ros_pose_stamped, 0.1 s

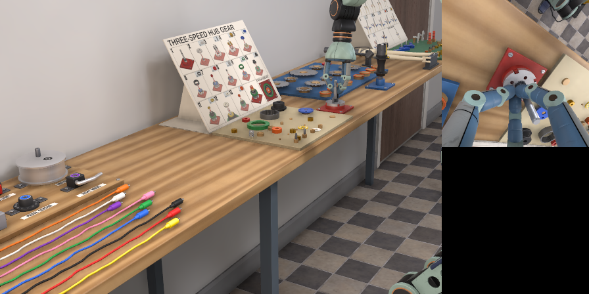R 477 -98 63, -7 22 -97, -16 96 23, 1, tips 0 -9 146, 7 4 146, -8 4 145. Base. Camera -612 1503 551, 67 -66 -33, -71 -70 -4
pose: {position: {x: 0.4769, y: -0.0975, z: 0.0630}, orientation: {x: 0.086, y: -0.990, z: -0.112, w: 0.028}}
gripper: {position: 0.0009}
thumb: {thumb_x: 0.0000, thumb_y: -0.0086, thumb_z: 0.1457}
index: {index_x: 0.0074, index_y: 0.0039, index_z: 0.1457}
middle: {middle_x: -0.0075, middle_y: 0.0039, middle_z: 0.1452}
base: {forward: 0.0000, left: 0.0000, turn_left: 0.000}

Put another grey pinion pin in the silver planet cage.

pose: {position: {x: 0.4771, y: -0.0975, z: 0.0581}, orientation: {x: 0.087, y: -0.989, z: -0.117, w: 0.022}}
gripper: {position: 0.0000}
thumb: {thumb_x: 0.0000, thumb_y: -0.0002, thumb_z: 0.1412}
index: {index_x: -0.0044, index_y: -0.0027, index_z: 0.1381}
middle: {middle_x: 0.0032, middle_y: -0.0017, middle_z: 0.1387}
